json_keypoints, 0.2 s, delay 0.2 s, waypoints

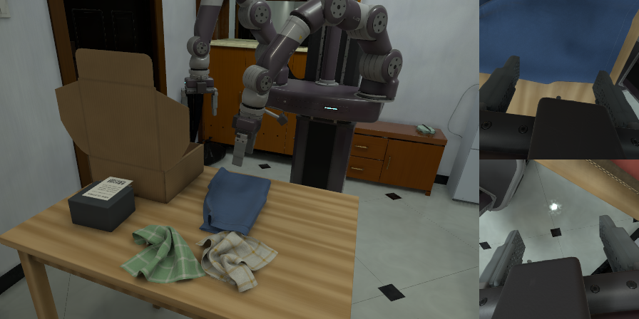R 294 -360 191, -1 1 -100, 71 -71 -1, 94. L 449 -105 140, 3 -14 -99, -99 -15 -1, 92. Base. Camera 1231 273 510, -82 -41 -41, -46 89 4
{"right": {"points": [294.2, -361.4, 311.0, 253.2, -320.3, 191.5, 333.9, -400.6, 190.5]}, "left": {"points": [445.2, -88.9, 258.8, 393.1, -113.7, 139.5, 504.1, -96.7, 140.4]}, "base": [0.0, 0.0, 0.000]}

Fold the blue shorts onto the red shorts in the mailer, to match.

{"right": {"points": [342.2, -310.0, 307.1, 293.3, -284.7, 187.6, 388.9, -334.7, 186.6]}, "left": {"points": [447.5, -62.6, 237.0, 398.4, -87.1, 117.9, 503.0, -70.6, 118.4]}, "base": [0.0, 0.9, 0.000]}
